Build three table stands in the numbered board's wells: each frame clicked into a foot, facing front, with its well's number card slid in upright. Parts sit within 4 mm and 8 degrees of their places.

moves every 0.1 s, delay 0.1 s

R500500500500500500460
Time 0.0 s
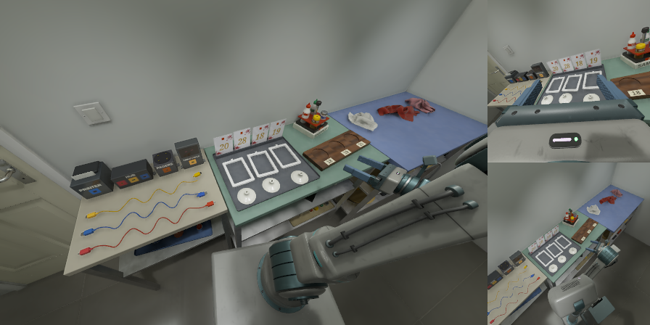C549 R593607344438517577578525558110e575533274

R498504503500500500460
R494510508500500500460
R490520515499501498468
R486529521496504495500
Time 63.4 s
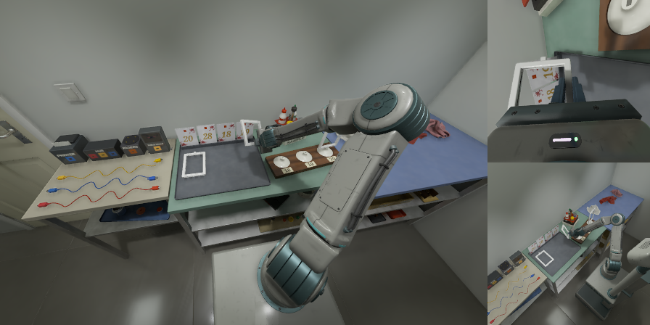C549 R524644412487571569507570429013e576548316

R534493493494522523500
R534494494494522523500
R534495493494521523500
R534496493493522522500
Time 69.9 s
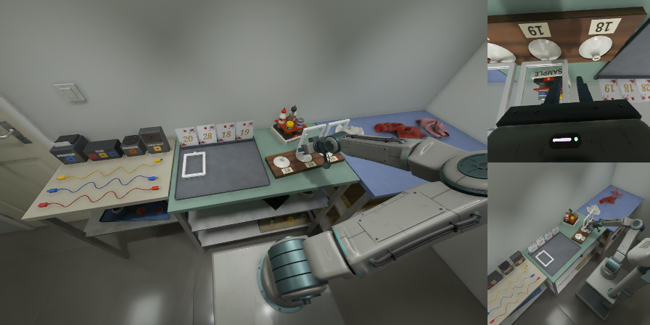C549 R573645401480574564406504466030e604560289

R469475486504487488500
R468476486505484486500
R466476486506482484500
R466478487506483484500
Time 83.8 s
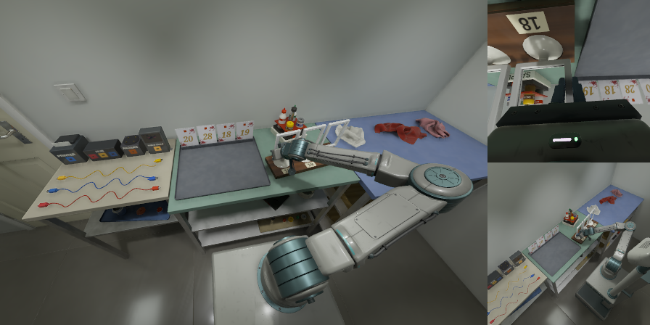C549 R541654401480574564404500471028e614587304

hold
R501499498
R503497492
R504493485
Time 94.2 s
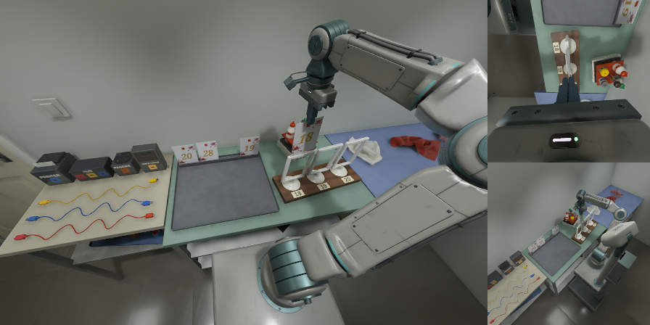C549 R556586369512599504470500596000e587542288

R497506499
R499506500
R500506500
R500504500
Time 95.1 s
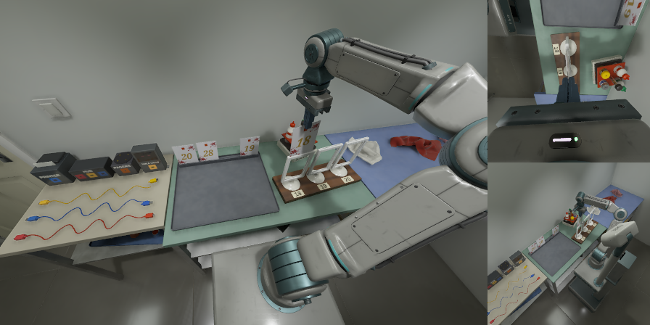C549 R555589368512599504470500596000e587543288

R509520503498500506500
R510530503498500507500
R506534502499499505500
R503536501499499503500e515515504
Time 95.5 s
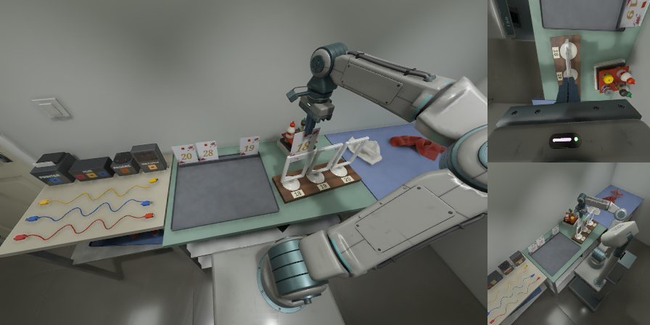C549 R558600370504600502470500595000e594548289

R503536501499500502500e515515505
R503535501499500502500e513514504
R501533500500500502500e510512503
R500526500e507509503
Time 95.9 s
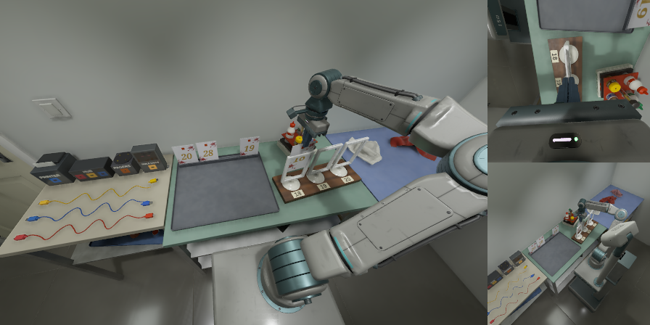C549 R559615370501600500470500595000e599554291

R500519500
R500513500
R500509500
R500504500
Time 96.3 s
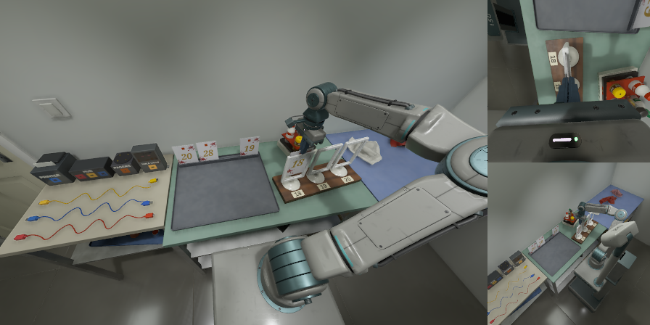C549 R560621370500600500470500595000e600556292

hold
hold
hold
hold
R500500500500500500528
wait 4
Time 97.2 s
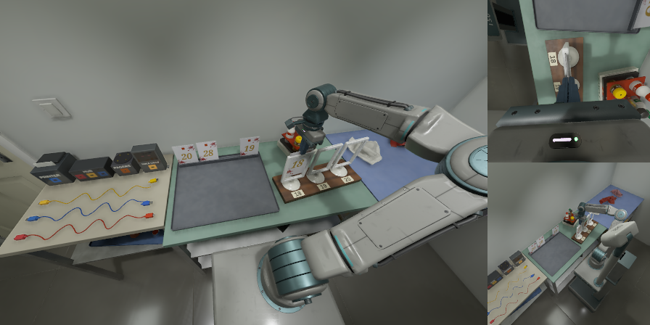C549 R560622370500600501470500595012e600556292

hold
R500496500
R500488500
R499484501
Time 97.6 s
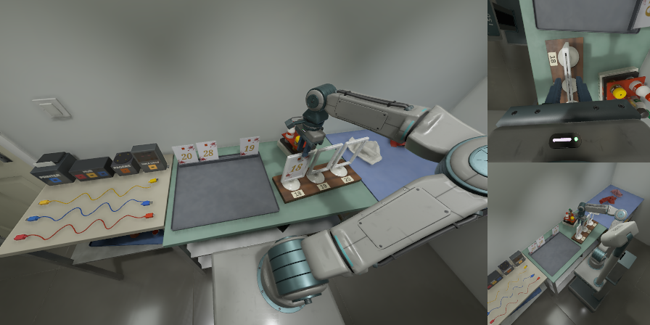C549 R560621370500600501470500595028e600555292

R497486502e497498502
R492494506
R487502511499501500500
R478508518499502500500
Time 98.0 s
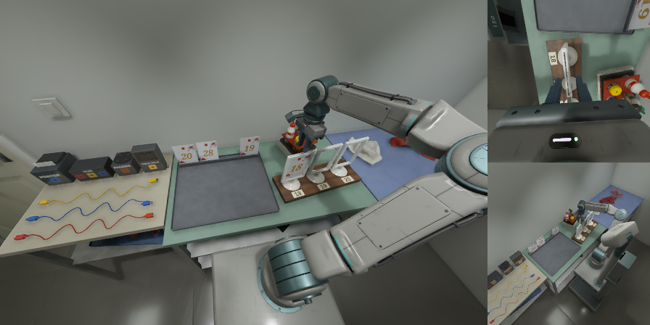C549 R557616372500600500470500595028e598554295

R469513525500502500500e487503534
R462517530501503500500e483506542
R457519534501503500500e478508547
R454519536500504500500e473510549
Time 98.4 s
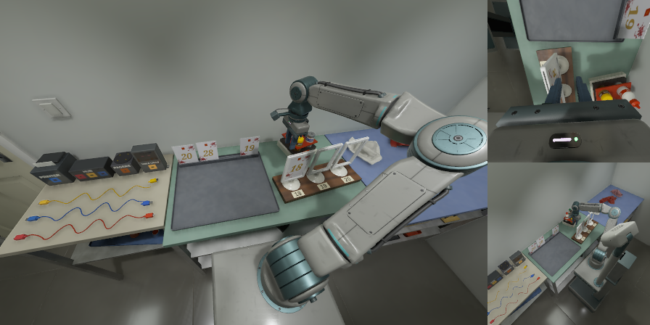C549 R544622382500600500474500597028e590556312

R453519537500504500500e470513549
R455519536501504501500e469514546
R458518534501503501500e470516541
R463516530501502500500e471516535
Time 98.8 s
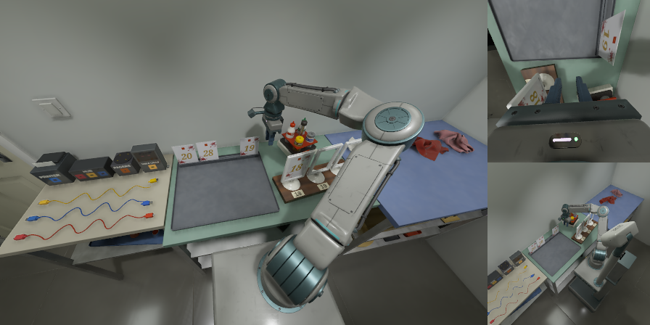C549 R525630398500600500479500598028e577562331

R469513525501502500500e474515528
R476510519
R483507514
R489504509
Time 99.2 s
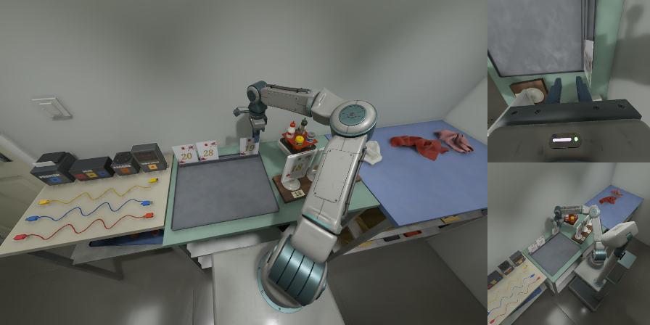C549 R512635407500600500481500598028e568567341

hold
hold
hold
hold
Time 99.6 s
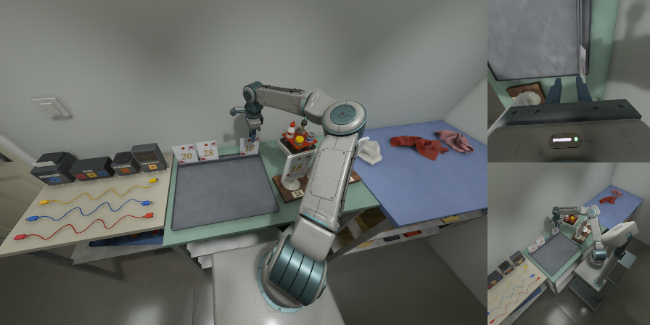C549 R510636409500600500481500598028e567568342

hold
R499502507
R498503514
R496505520499501500500
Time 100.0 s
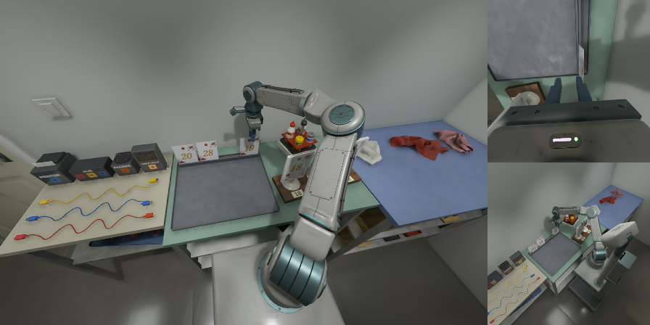C549 R510637412500600500481500598028e565569344

R495505522e487515515
R496510518
R498514512
R499514505
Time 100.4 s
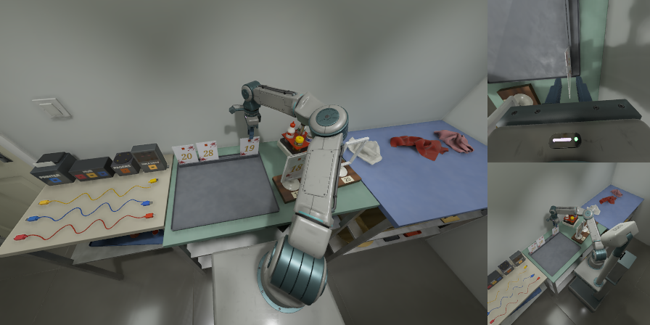C549 R509641419500600499482501598028e561575349

R499511501
R500507500
R501503500
hold
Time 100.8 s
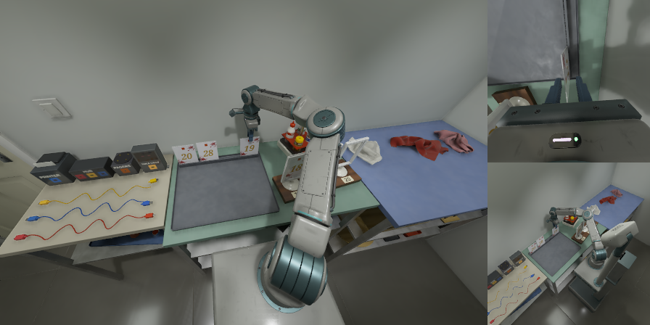C549 R508644420500600500482500598028e561576349

hold
hold
R500500500500500500472
hold
hold
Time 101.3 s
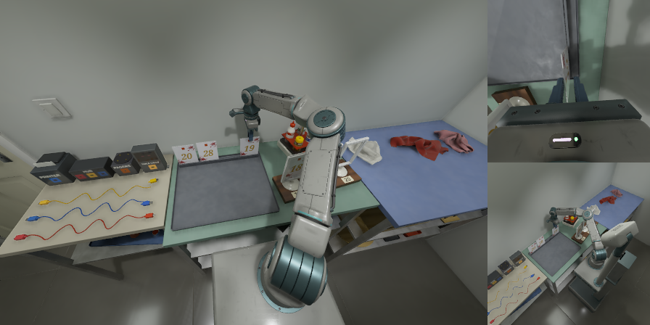C549 R509644420500600500482500598000e561576349

hold
R500495500
R500487500
R500479498
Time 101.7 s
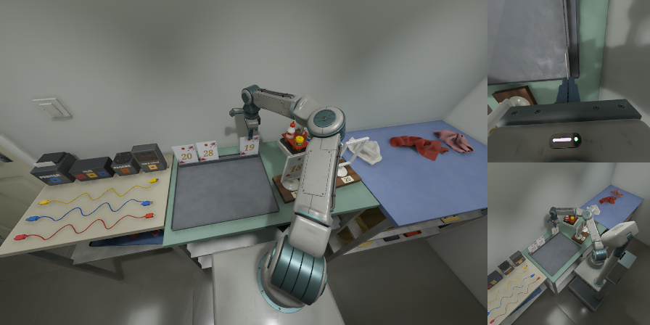C549 R509642420500600500482500598000e560575349

R500476495e501490494
R503475489e506488491
R507476482e511484486
R514477480500500499500e515481481
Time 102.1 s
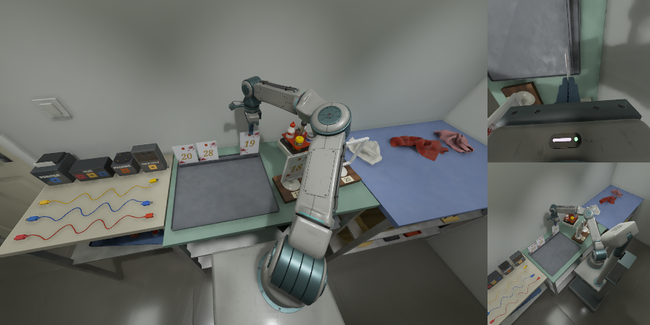C549 R510632415500600500482500598000e563570345

R520478483500499499500e516483481
R528478487500498499500e518485480
R537475487500498498500e521485477
R545472486500498498500e522484473
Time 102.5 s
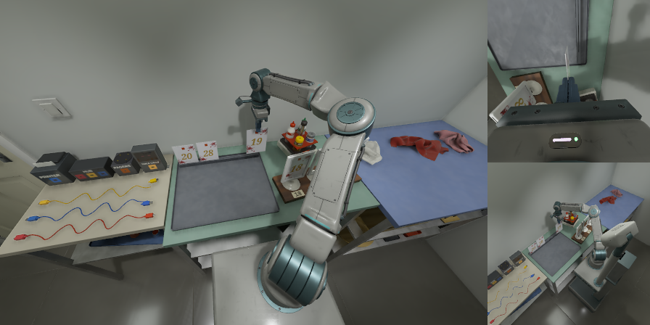C549 R521622409502600500480500598000e570563336

R549469486501498498500e522484471
R551469486501497497500e521485470
R551468485500497497500e519486470
R551468485500497497500e517487471
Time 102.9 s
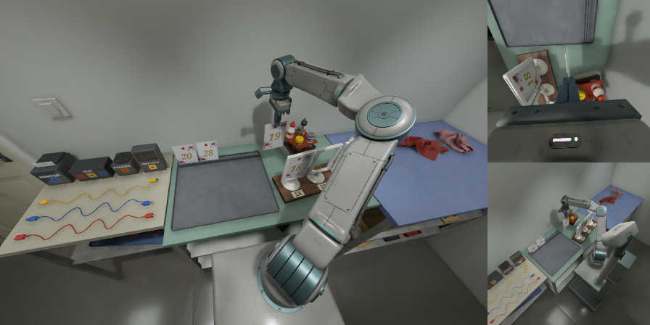C549 R542609403505600502476499597000e579556323

R551468485500497497500e515489472
R552468485500497497500e513491473
R551468485500498498500e511492475
R549469486500498498500e509493478
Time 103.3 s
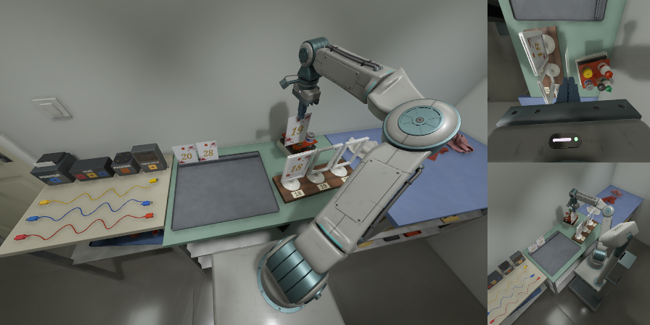C549 R564595396509600503472499596000e585552312

R546472487500498497500e507494481
R540475488500498497500e506496485
R533479490e502496488
R526484492e496492490
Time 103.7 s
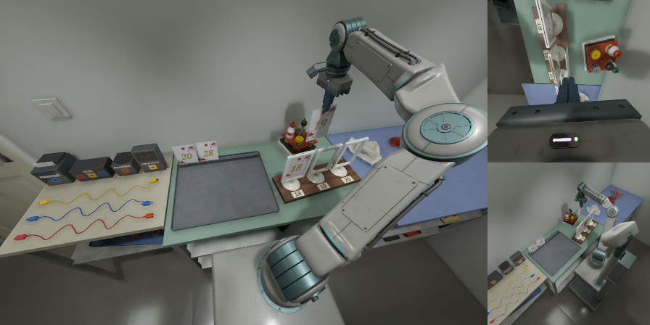C549 R581585391511599504470500595000e588550305

R520488494e494492492
R512492497
R505497499
hold
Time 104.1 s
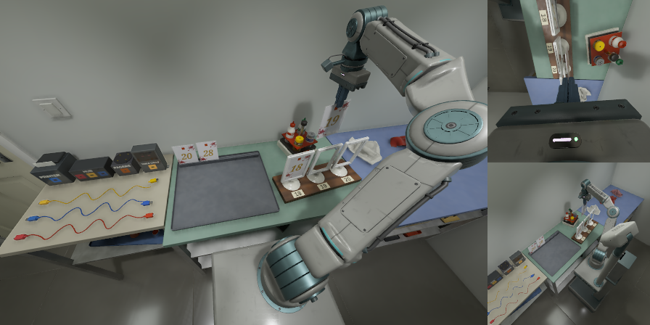C549 R587581390512599504470500595000e586548303

hold
hold
R500500500
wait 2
R503501493
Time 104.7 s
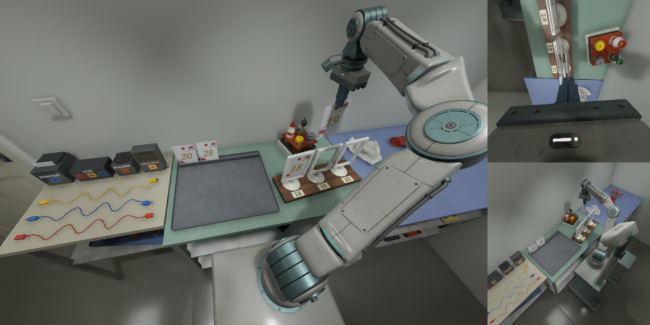C549 R587581390512599504470500595000e586548303

R506502485500499500500
R509502479
R509503478
R506505485
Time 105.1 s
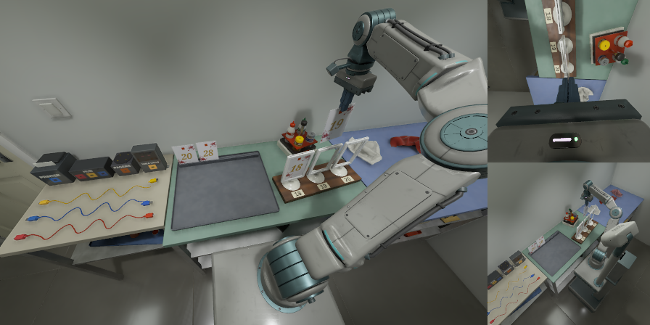C549 R590582382512599504469500595000e588545295

R504507491
R501507497
R499507499e505503498
R497506499
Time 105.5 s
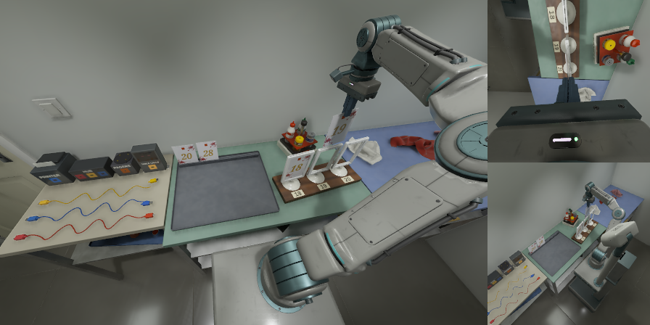C549 R591585380512599504469500595000e589546292

R497506499
R497505499
R497505499
R499506500
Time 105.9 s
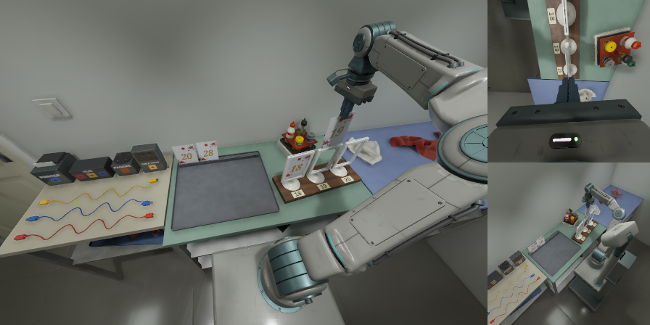C549 R590587379512599504469500595000e590546291

R500506500
R500504500
hold
hold
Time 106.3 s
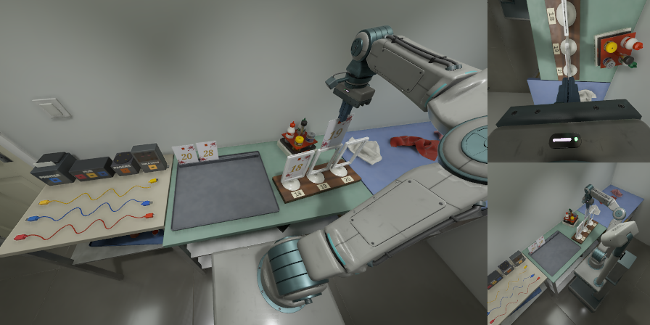C549 R590589379512599504469500595000e590546291

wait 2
R504510502499500503500
R509520503498500506500
R510530503498500507500e518518505
R507534502499500505500e517518502
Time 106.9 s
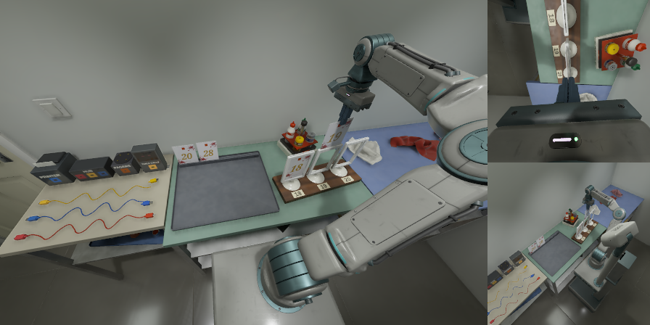C549 R592596380505600502469500595000e594550292

R504536501499500503500e515516501
R502536501499500503500e513514501
R502536501e512513501
R501533500500500502500e510512501
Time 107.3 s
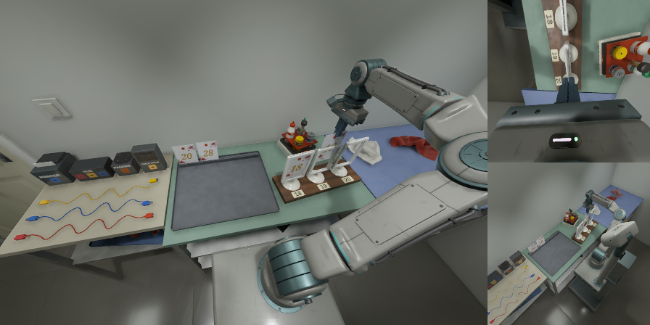C549 R594612381501600500469500595000e600557293

R500526500e508510501
R500519500
R500513500
R500509500
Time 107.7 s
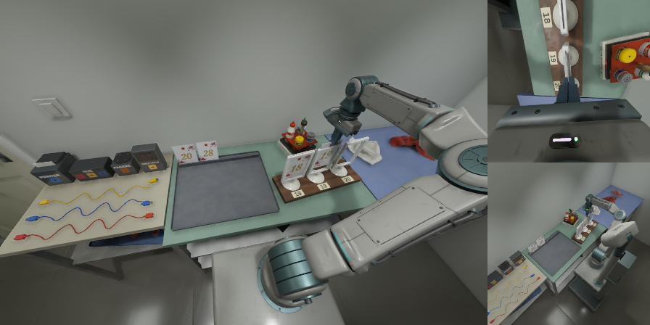C549 R594621381500600500469500595000e603560293

hold
hold
hold
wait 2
R500500500500500500528
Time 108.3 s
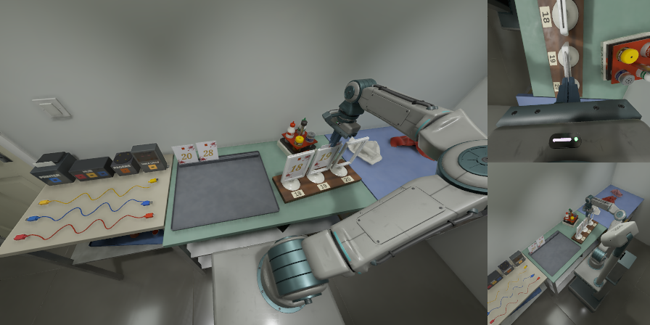C549 R594622381500600500469500595000e603560293

hold
hold
hold
R499495500
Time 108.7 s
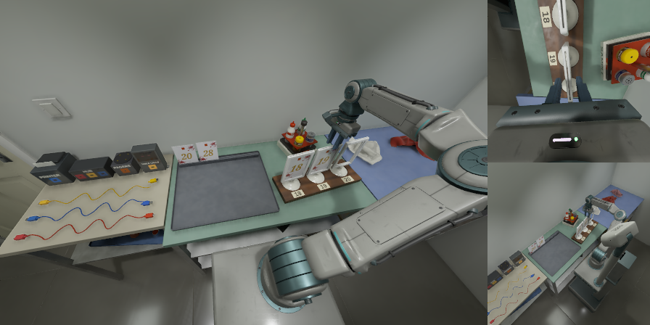C549 R594622381500600500469500595028e603560293

R499487500
R496484500
R491487500
R481494501e496496504
